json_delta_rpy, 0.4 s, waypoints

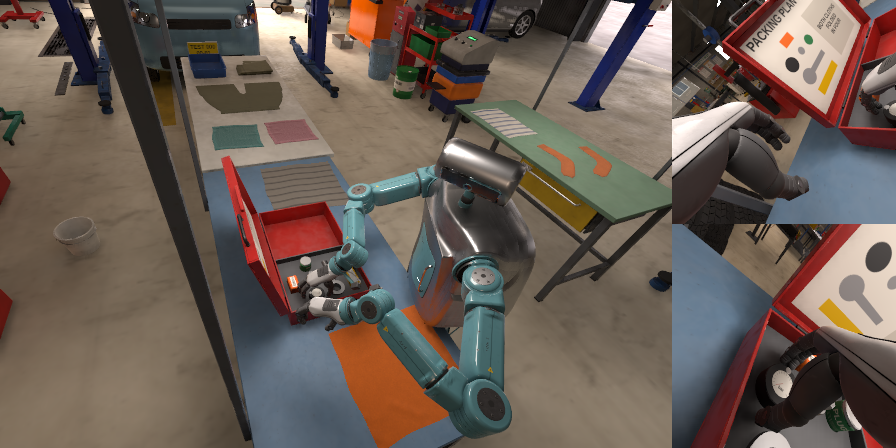R 505 98 72, 2 -3 -100, 99 13 2, 69, tips 15 4 124, 21 89 126, 4 89 126. L 501 290 218, 17 -5 -98, -95 25 -18, 52, tips 15 -13 125, 21 -80 126, 4 -80 125. Base. Camera 516 757 1030, -5 -73 -68, -100 -1 9

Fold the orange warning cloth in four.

{"right": {"position": {"x": -0.2, "y": -14.7, "z": 59.1}, "rotation": {"roll": 0.1, "pitch": -0.2, "yaw": -0.5}, "grip": 0.73, "thumb": {"thumb_x": 0.1, "thumb_y": -0.8, "thumb_z": 0.2}, "index": {"index_x": 0.0, "index_y": 0.3, "index_z": 0.2}, "middle": {"middle_x": 0.1, "middle_y": 0.4, "middle_z": 0.0}}, "left": {"position": {"x": 7.5, "y": -38.0, "z": -67.5}, "rotation": {"roll": 1.3, "pitch": 6.2, "yaw": 8.1}, "grip": 0.55, "thumb": {"thumb_x": 0.2, "thumb_y": 0.5, "thumb_z": 0.0}, "index": {"index_x": 0.0, "index_y": -0.2, "index_z": 0.0}, "middle": {"middle_x": 0.0, "middle_y": -0.1, "middle_z": 0.0}}, "base": {"forward": -0.1, "left": 0.0, "turn_left": 0.0}}
